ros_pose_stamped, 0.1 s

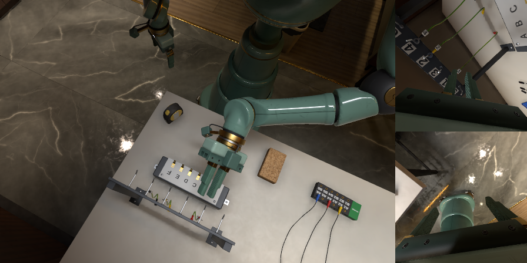R 390 -131 74, 0 0 -100, 0 -100 0, 110. L 542 399 222, 79 51 -34, -60 54 -59, 20. Base. Camera 610 431 802, -21 -29 -93, -85 53 3
right_pose: {position: {x: 0.3900, y: -0.1315, z: 0.0738}, orientation: {x: 1.000, y: 0.000, z: -0.001, w: 0.000}}
right_gripper: {position: 0.1100}
left_pose: {position: {x: 0.5415, y: 0.3986, z: 0.2225}, orientation: {x: -0.480, y: 0.663, z: -0.033, w: 0.574}}
left_gripper: {position: 0.0198}
base: {forward: 0.0000, left: 0.0000, turn_left: 0.000}

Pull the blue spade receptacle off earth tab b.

right_pose: {position: {x: 0.3899, y: -0.1316, z: 0.0737}, orientation: {x: 1.000, y: 0.000, z: 0.000, w: 0.000}}
left_pose: {position: {x: 0.5253, y: 0.3875, z: 0.2171}, orientation: {x: -0.615, y: 0.590, z: -0.120, w: 0.509}}
